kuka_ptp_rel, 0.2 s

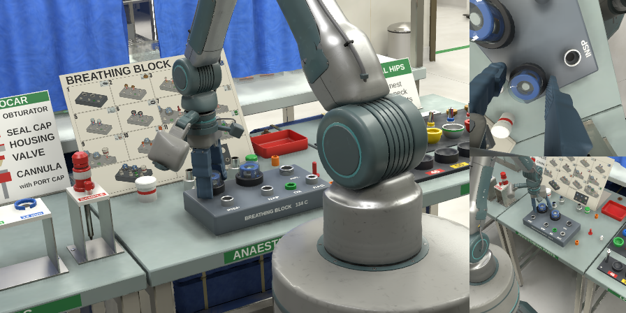R joints -15 32 117 1 31 -36, 491 127 62, 0 1 -100, -77 63 1, 69. Torso joints 161. Base. Camera -941 559 673, 89 -31 -34, -35 -93 -6

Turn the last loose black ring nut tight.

PTP_REL {A1 1.25, A2 -0.66, A3 1.47, A4 -0.23, A5 -0.83, A6 -25.24}
